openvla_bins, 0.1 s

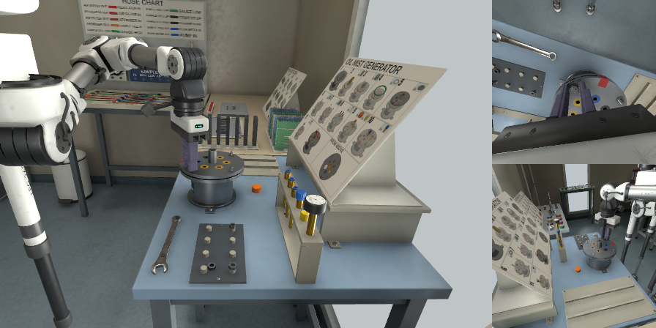R -133 -1 659, -5 92 40, -54 -36 76, 20. Camera 1237, 5 -92 -40

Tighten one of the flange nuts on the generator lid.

128 128 128 130 88 111 46
